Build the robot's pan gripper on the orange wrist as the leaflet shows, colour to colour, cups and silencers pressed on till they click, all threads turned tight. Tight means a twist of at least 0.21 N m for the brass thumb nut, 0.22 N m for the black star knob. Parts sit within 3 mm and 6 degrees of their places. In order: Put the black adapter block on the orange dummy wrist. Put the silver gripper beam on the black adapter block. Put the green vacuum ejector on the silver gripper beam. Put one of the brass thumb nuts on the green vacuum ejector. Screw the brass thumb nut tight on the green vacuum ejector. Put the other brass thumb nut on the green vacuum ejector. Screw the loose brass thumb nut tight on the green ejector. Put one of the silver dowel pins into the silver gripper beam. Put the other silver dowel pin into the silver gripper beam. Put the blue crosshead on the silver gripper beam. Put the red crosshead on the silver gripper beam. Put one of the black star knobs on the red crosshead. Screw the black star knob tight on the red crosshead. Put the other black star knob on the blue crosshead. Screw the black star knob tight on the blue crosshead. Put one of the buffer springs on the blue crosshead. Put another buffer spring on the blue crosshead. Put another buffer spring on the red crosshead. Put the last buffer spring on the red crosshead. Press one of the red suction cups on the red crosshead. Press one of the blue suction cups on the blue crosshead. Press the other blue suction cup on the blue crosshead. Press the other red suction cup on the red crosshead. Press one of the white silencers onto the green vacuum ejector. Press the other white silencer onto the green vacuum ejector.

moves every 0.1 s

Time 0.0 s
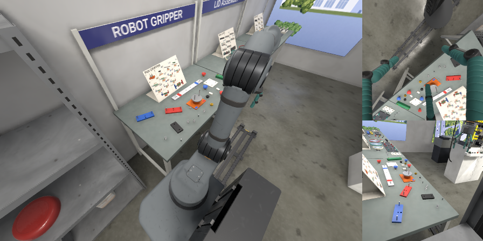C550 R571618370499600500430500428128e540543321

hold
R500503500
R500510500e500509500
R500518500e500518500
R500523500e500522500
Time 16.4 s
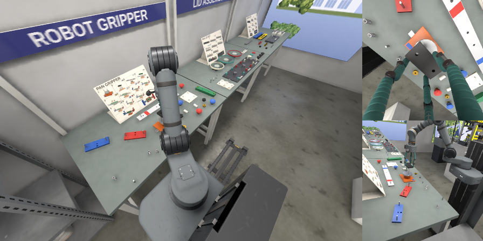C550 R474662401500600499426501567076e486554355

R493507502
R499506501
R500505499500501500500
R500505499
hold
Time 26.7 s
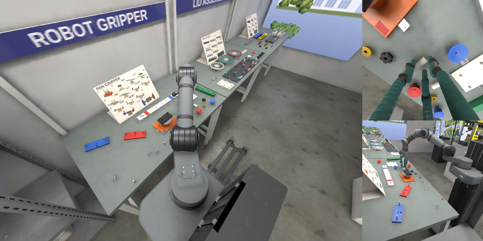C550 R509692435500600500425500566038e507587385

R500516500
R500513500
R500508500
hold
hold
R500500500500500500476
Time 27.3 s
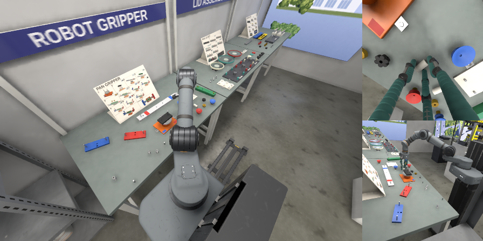C550 R509696435500600500425500566038e507590386

hold
hold
hold
hold
hold
hold
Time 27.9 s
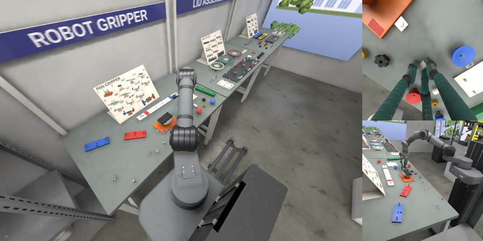C550 R509696435500600500425500566024e507590386

hold
hold
hold
hold
hold
R504490493
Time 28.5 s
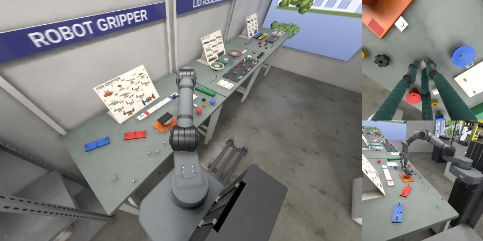C550 R509696435500600500425500566023e507590386

R509481484
R518485471
R525496460
R527502456
R524504459499499500500
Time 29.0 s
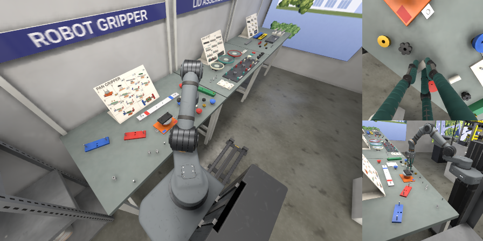C550 R518691421500600501425499566023e514575378

R516507472
R508509485
R503511494
R501511499
hold
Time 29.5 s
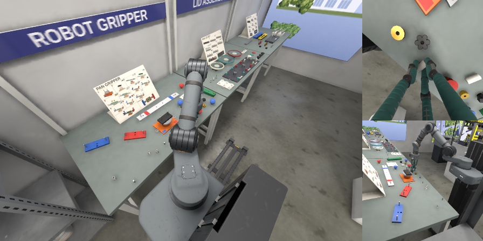C550 R524696411500600500424500565023e517574377

R500502500
hold
hold
R500501500499500500512
hold
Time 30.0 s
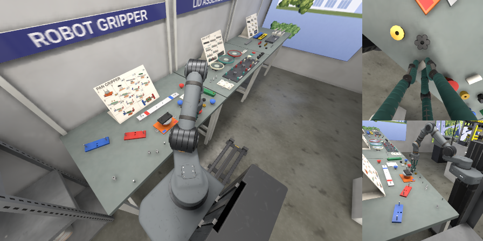C550 R524696411500600500424500565024e517575377

R500502500500500500500
hold
hold
hold
hold
hold
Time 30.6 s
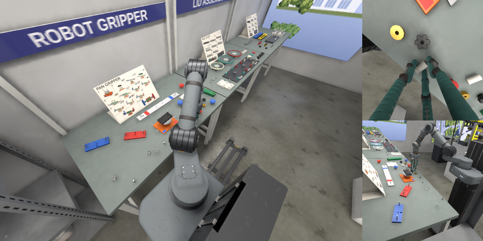C550 R524696411500600500424500565035e517575378

R499487499
R496472498500501500540
R484463495500503500540
R472461491500506500540
R462464488500507500540e475473477
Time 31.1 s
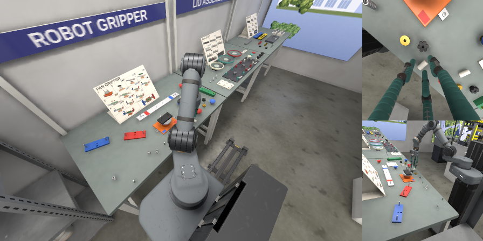C550 R519684409500600501426500568042e511564370

R459468486499508500540
R459470485499508500540
R457469485499508500500
R455472485499508500500
R453475485499509501500
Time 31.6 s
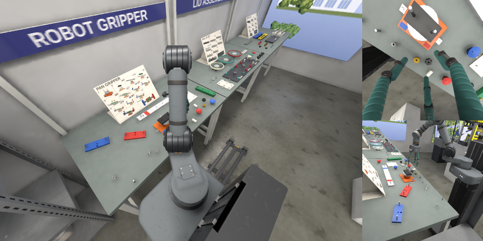C550 R497666401501600501437500578086e496553355

R453482484499509501500
R451489484499509500500
R449496483500510500500
R448501483500510500500
R450509483500509501500
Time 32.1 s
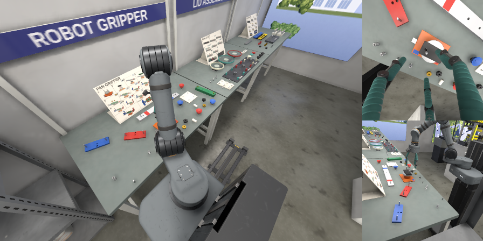C550 R468660391501600501455500589094e480550346

R451515484500509501500
R452520485500509501500
R453522485500509500500
R453523484500509500500
R454523484500509501500
